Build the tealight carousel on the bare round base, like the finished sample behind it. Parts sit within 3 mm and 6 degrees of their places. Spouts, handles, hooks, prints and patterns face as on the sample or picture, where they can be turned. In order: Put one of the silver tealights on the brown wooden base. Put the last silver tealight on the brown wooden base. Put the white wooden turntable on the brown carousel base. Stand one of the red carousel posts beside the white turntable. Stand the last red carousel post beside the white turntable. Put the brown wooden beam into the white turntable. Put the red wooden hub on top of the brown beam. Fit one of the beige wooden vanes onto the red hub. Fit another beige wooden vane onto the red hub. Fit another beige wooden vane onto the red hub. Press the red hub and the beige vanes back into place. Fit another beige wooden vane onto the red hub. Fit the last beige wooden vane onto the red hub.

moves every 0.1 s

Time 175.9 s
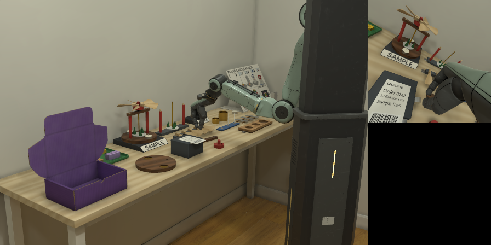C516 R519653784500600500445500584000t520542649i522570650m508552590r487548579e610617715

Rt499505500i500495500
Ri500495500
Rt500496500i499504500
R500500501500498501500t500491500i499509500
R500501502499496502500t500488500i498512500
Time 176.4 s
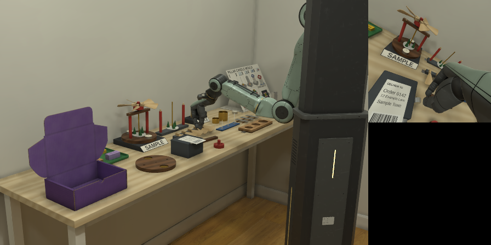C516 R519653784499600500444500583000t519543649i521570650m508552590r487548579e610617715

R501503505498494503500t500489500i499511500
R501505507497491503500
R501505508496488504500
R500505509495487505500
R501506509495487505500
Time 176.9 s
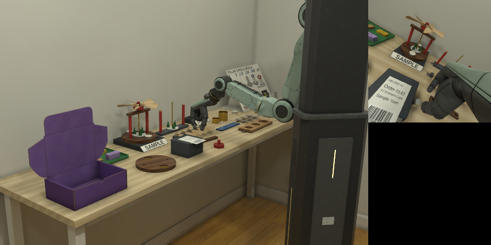C516 R519656787494600494431500573015t519532649i521580650m508552590r487548579e611616718

R501505509495488505500
R500505509495488505500
R500507509495487504500
R500512507495488503500
R498516504495490503500
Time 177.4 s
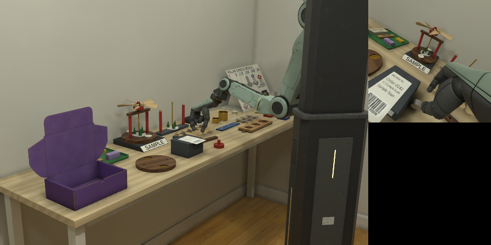C516 R519660791489597481414500552015t519532649i521580650m508552590r487548579e610614726

R497521499497494502500
R498522497
R499518495
R499511496500500500500
R499505499
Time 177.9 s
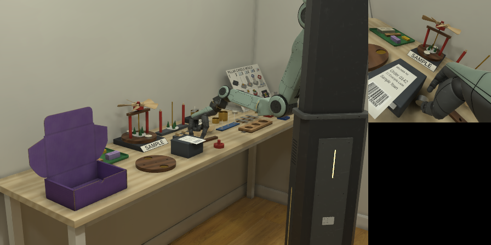C516 R518670790488597477412500547015t519532649i521580650m508552590r487548579e609614727

R500501500
hold
hold
R500501500500501500500
R500503500500502500500
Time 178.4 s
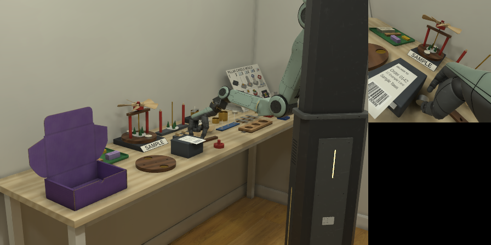C516 R518671790488597477412500547015t519532649i521580650m508552590r487548579e609614727

R499507498500502501500
R499510497500502501500
R499509498
R499507499
hold
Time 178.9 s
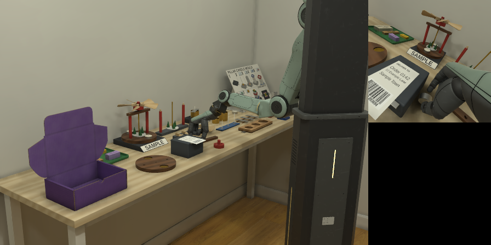C516 R517675789487597477413500550015t519532649i521580650m508552590r487548579e609614726

R500501499
hold
hold
Rt500503500i500498500
Rt500507500i500494500
hold
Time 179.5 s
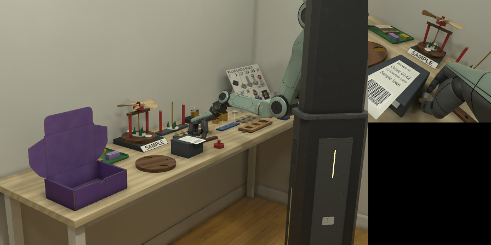C516 R517675789487597477413500550012t519534649i521578650m508552590r487548579e610614726

Rt500506500i500494500
Rt500505500i501494500
Rt500505500i501494500
Rt500501500i500498500
Rt501504498i501496498m500500498r500500499
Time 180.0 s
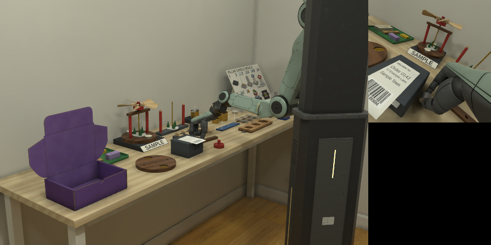C516 R517675789487597478413500550003t519540649i521572651m508552590r487548579e610614726

Rt501506498i501495498m500499496r500500497
Rt501508498i501493498r500500496
Rm500500496
Rt500506499m500500496r500500497
Rm500500496r500501497
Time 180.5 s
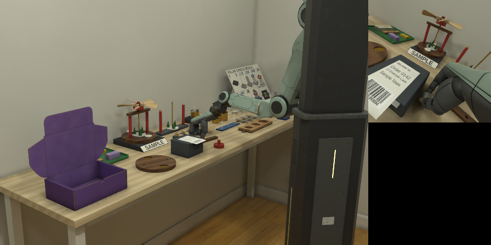C516 R517675789487597477413500550001t520541649i521571650m508552585r487548575e610614726

hold
Rm500501497r500501498
hold
hold
R501498500501501501500
R502497500502501503500
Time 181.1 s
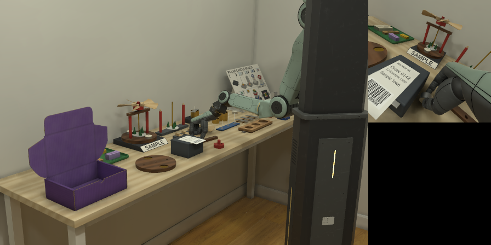C516 R517675789486597478413499550002t519540649i521571650m508553580r487549572e610615725

R504498500503501506500
R507500500505501510500
R508501501507502513500
R509501500507502515500
R509501500508502515500
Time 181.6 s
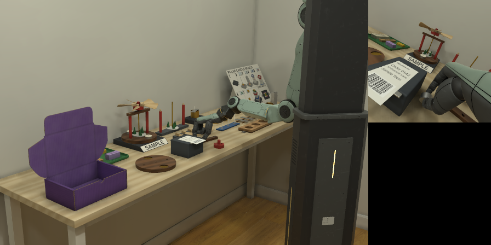C516 R519674789470594487416480551002t519540649i521571650m508553580r487549572e618618717

R509501500508503515500
R508501500508503514500
R508502500508502513500
R507503500507502512500
R505504499506502510500
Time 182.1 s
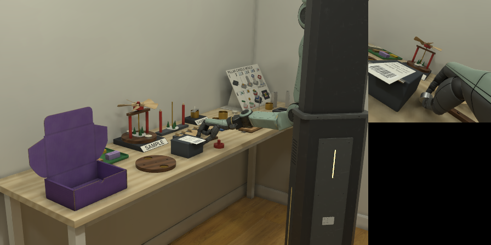C516 R523674790444582504429449549002t519540649i521571650m508553580r487549572e625619709

R504504498504501507500t502507498i501494499r500501499
R502503499503501505500
R501501500
R500501499500500501500
hold
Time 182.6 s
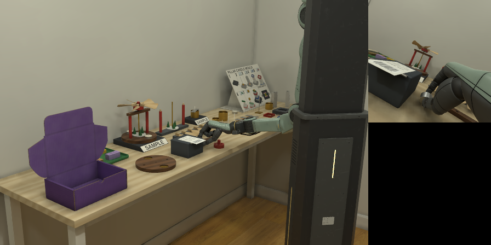C516 R524676790437577509434441547002t520541649i521572651m508553580r487550571e626619708

hold
Rt500505499i500494498
Rt500502499i500498499
Rt500499500i500501500
hold
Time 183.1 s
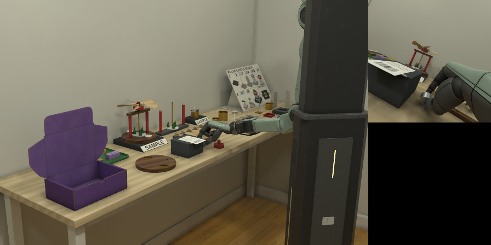C516 R524676790437577509434441547003t520540649i521572651m508553580r487550571e626619708

Ri500501500
Rt500499500i500501500
Rt500498500i500503500
Rt500494500i499506500m500500502r500499502
Rt500492500i499508500m500501504r500499505
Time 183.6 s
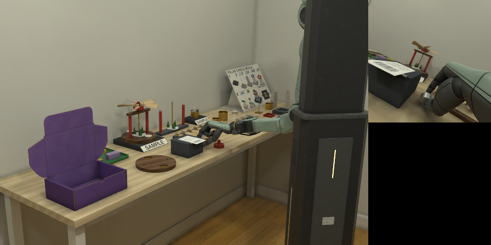C516 R524676790437577509434441547008t520537649i521576651m508553580r487550571e626619708

Rt500490500i499509499m500501505r500499506
Rt500489500i499509499m500501504r500499505
Rt500489499i499510499r500499504
Rt500492500i499508500m499500502
Rt500496500m499500502
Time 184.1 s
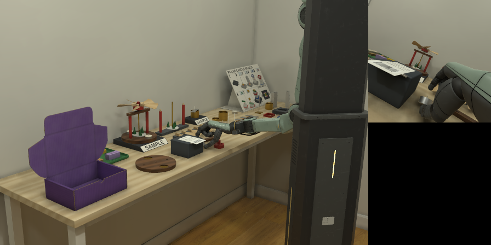C516 R524676790437577509434441547028t520524649i520589650m508554586r487548579e626619708

Rt500497500m500500502
Rt500497500
Rm500499501
Rt499496500m500499501
Rm500499501
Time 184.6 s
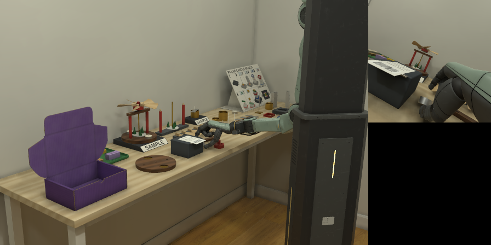C516 R524676790437577509434441547031t520522648i519592650m508553588r487548579e626619708

R501500500
R502500499t499495501m500500501
hold
R502500499
R503501498
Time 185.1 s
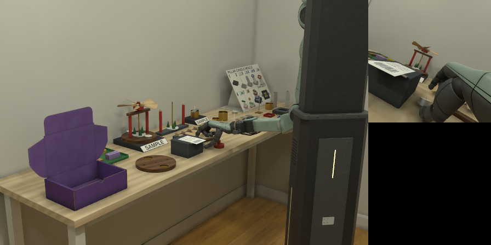C516 R525675789437577509434441547032t519521649i519592650m508553590r487548579e627619707

R503501498
R503500498t500496500
R503500498
R503500498
R502500499
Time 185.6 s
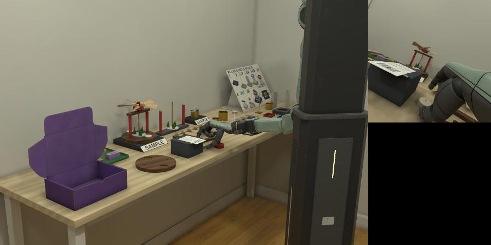C516 R526675788437577509434441547033t519520649i519592650m508553590r487548579e628619706

R501500500
hold
hold
R500501500500500499500t500498500
R499501500500500497500
R498501500499501494500t499498500
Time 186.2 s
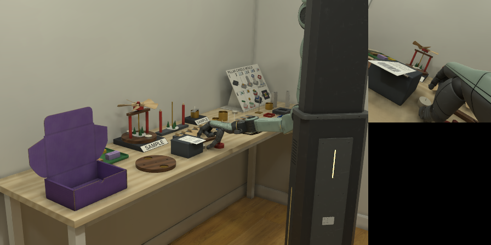C516 R527675788438578509434442547033t520520649i519592650m508553590r487548579e628619706

R497501501498501491500t499498500
R497501501497501490500t499498500
R497501501497501489500
R496501501498501487500
R495501501498501486500
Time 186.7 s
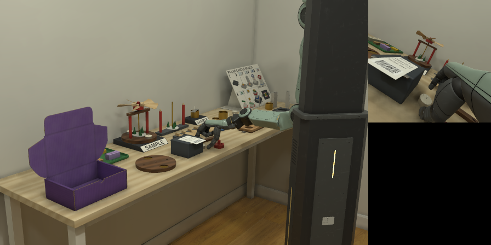C516 R525676789456590506424460551033t519519649i519592650m508553590r487548579e626619707

R495502501498500486500t499500500
R496502502498500485500t500501500
R496502502498500484500t500502500
R495501503498500484500
R495502502498499485500
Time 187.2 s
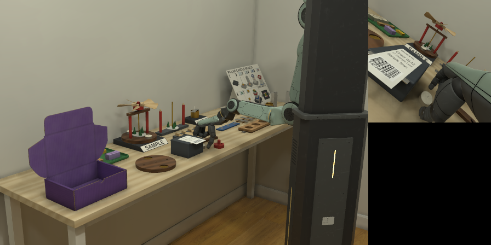C516 R524678789484599502416485553033t519520649i519592650m508553590r487548579e619618714

R496502501499499487500
R497502501500499490500
R498502500500499494500
R500503500499500497500
hold
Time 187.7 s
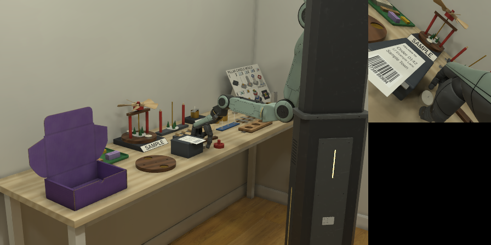C516 R523680790500600500414500552033t519520649i519592650m508553590r487548579e613617718

hold
hold
R500500499t500503500i500497500
Rt500505500i500494500
hold
Rt500504500i500494500
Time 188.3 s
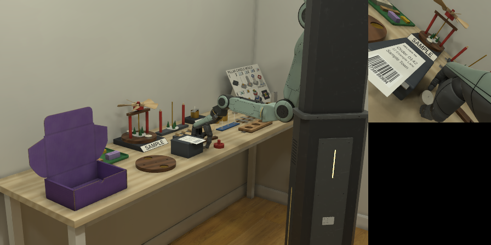C516 R523680790500600500414500552026t519525649i520587650m508553590r487548579e613617718

Rt500504500i500494500
Rt500504500i500494500
Rt500504500i501494500
Rt500504500i501494500
Rt500503499i500496499m500500499
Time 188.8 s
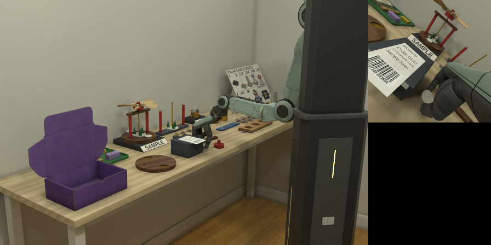C516 R523680790500600500414500552020t519528649i520581651m508553590r487548579e613617718

Rt501506499i501493498m500500496r500500497
Rr500500496
R500495500t501508499i501493499m500500496
R500488500m500500496r500500497
R499477499m500500496r500500497
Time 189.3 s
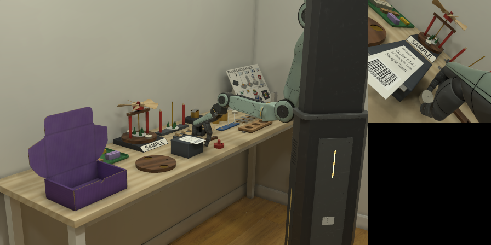C516 R523676790500600500414500552019t520528649i520580651m508553584r487548575e613617718

R498468499
R496458497i501492498m500500496r500501497
R493452494
R483458487
R473469479m500501498r500501498
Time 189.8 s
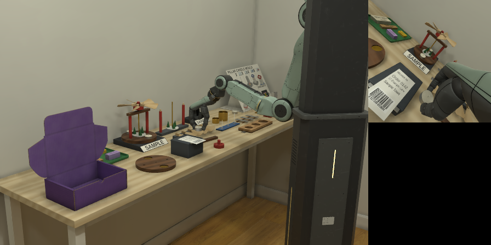C516 R518654785500600500414500552019t520528649i520580650m508553579r487549571e611616719

R464486473
R459499469
R457505467500501500500
R457505467
R458504467
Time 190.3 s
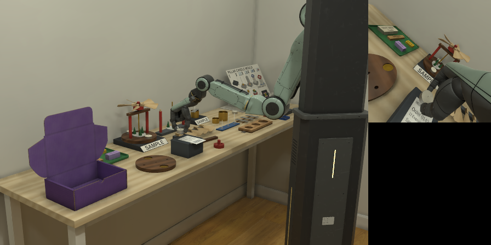C516 R495653767501600500415500553019t520528649i520580650m508554578r487550570e599613718

R458504468
R458505468
R458505468
R458504467
R459506468
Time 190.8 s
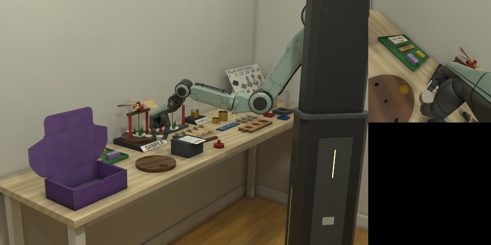C516 R473656751501600500415501553019t520528649i520580650m508554578r487550570e583607715

R463514472
R469523477
R482530486
R493532495
R500525499
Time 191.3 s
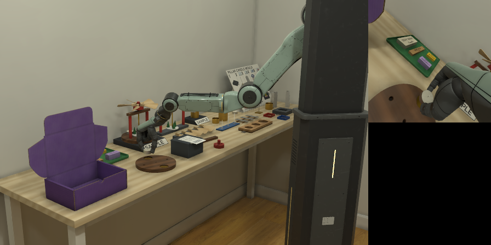C516 R459670740501600500415501552019t520528649i520580650m508554578r487550570e571599713

R501515501
R501507501
hold
hold
R501500501
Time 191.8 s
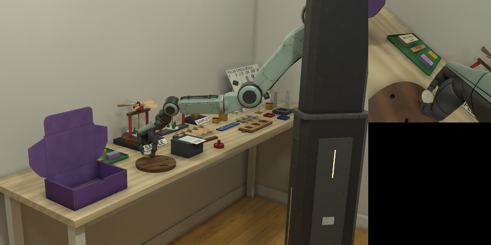C516 R459673740500600500415500553019t520528649i520580650m508554578r487550570e571599713

hold
R501500501
hold
hold
hold
R500503502500501500500
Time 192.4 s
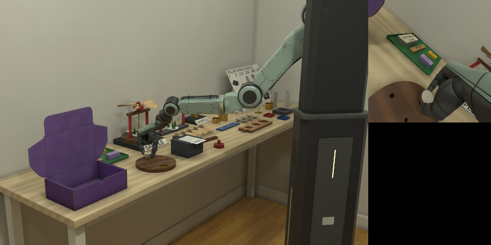C516 R460673741500600500415500553019t520528649i520580650m508554578r487550570e571599713

R499506504
R499507503500501500500
R500505501
R501503499
hold
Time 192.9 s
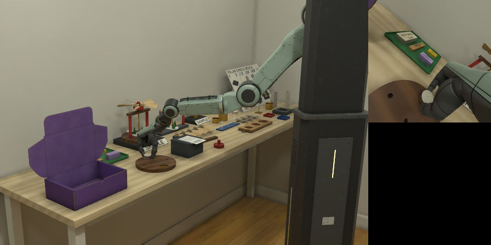C516 R459676742500600500416500554019t520528649i520580650m508554578r487550570e569598713

hold
R500501500
Rt501506499i501495499
Rt500502500i500498500
Rt500499500i500501500
hold
Ri500502500
Rt500499500
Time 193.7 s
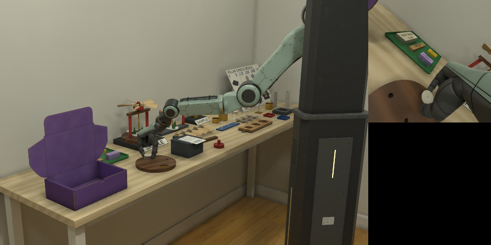C516 R459676742500600500416500554022t520526649i520581650m508554578r487550570e569598713

Rt500497500i499504500
Rt500493500i499510500m500499503r500499503
Rt500491500i499511500m500499507r500499506
Ri500506500m500499509r500499507
Rt500494499m500500507r500499506
